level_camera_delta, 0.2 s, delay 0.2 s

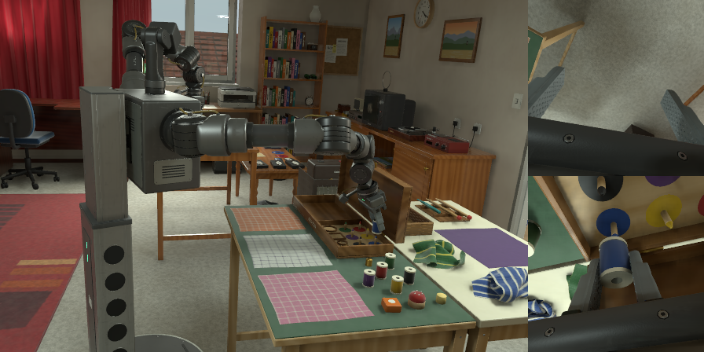R 411 546 1419, 38 92 8, -21 0 98, 31. L -290 325 1962, 0 100 0, -51 0 86, 110. Base. Camera 642, 1 27 96, 100 -5 0

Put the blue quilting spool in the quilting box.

R503506503500500499494 L500500499 B500500500
